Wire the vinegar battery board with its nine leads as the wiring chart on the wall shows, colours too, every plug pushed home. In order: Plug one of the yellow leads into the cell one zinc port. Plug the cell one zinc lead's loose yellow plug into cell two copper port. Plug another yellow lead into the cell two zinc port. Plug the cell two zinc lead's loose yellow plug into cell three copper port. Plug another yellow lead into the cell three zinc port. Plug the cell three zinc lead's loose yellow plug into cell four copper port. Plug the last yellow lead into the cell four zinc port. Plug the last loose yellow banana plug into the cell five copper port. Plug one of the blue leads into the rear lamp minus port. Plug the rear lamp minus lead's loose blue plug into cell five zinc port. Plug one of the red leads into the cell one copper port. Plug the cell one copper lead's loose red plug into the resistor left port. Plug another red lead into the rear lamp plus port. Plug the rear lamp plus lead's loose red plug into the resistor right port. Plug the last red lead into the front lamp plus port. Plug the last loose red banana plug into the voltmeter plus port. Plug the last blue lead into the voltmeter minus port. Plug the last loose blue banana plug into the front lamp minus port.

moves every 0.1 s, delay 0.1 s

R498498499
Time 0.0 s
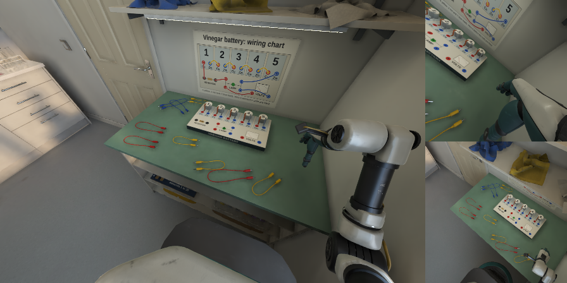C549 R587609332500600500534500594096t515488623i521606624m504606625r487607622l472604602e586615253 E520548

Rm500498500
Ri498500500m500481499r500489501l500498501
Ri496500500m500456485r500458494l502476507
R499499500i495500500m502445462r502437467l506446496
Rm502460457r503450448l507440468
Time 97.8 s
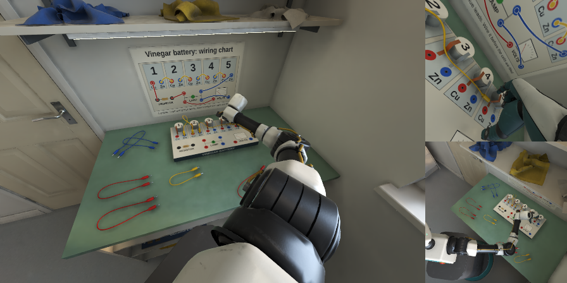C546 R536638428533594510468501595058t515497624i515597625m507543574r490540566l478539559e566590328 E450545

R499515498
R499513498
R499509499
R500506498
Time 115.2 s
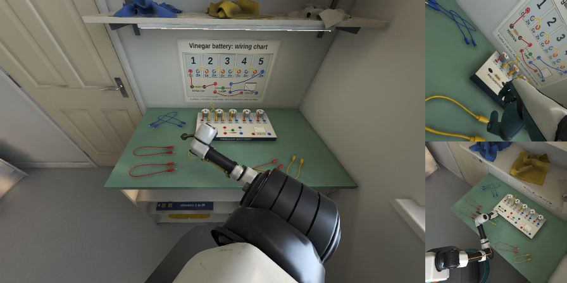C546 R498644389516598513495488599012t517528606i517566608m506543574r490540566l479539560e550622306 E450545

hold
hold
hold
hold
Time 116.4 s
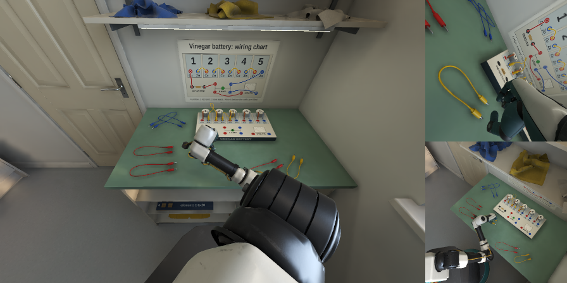C546 R502644380534593509476500597012t517528606i517566608m506543574r490540566l479539560e551622305 E450545

hold
hold
R500501497501500497500
R501505496502500493500
R501509494503501487500
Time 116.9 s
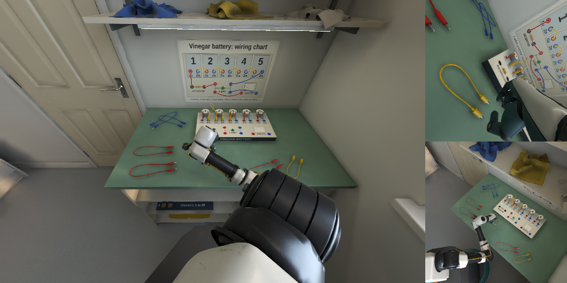C546 R502645380536593509476500597012t517528606i517566608m506543574r490540566l479539560e550623304 E450545

R501512492505501481500
R500516492505501477500
R500519493505500477500
R500518496504500485500
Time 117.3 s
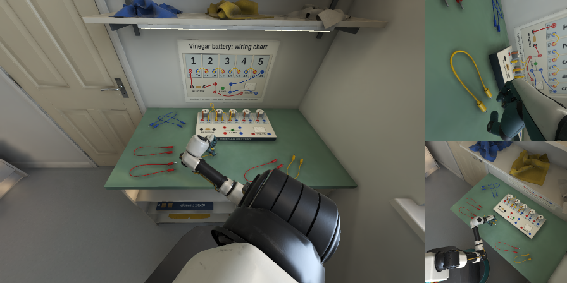C546 R504650378557581513477500597012t517528606i517566608m506543574r490540566l479539560e537631294 E450545

R500515497
R501510495
R502505492500500500500
R502502491
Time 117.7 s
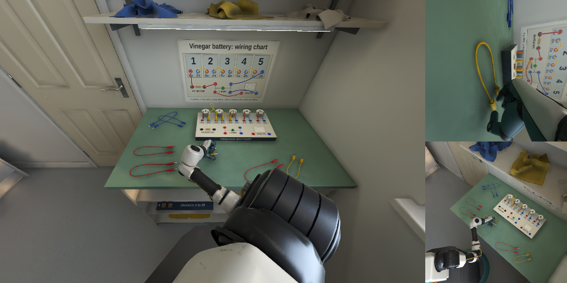C546 R505657376568572516477500597012t517528606i517566608m506543574r490540566l479539560e532633289 E450545

R501503492
R500504495
R500504498
hold
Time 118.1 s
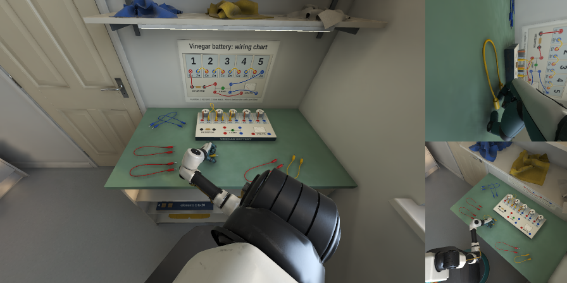C546 R505659374568572516477500597012t517528606i517566608m506543574r490540566l479539560e533634286 E450545

R500501499
Rt500500501
hold
Rt501504501i501495501
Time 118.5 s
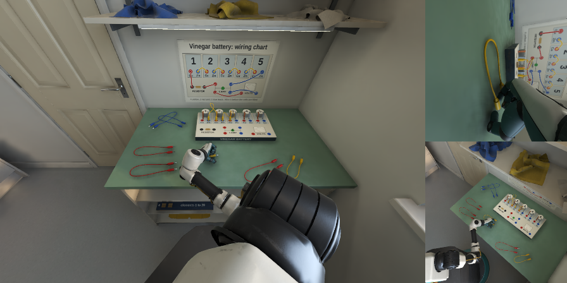C546 R505659374568572516477500597012t517528606i517566607m506543574r490540566l479539560e533634286 E450545

Rt501505500
hold
Ri500495500
Ri500494500
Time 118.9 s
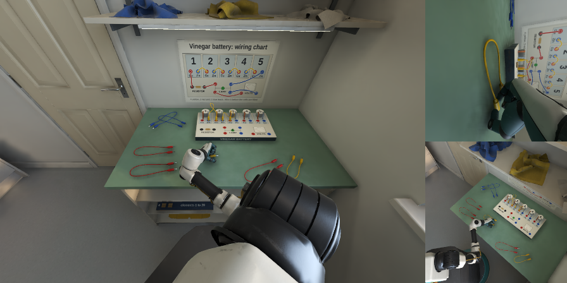C546 R505659374568572516477499597006t517532606i518563608m506543574r490540566l479539560e533634286 E450545

Rt500501500
Rt500502501i501495500
Rt500503501i501495500
Rt500500499i500498499l500500499
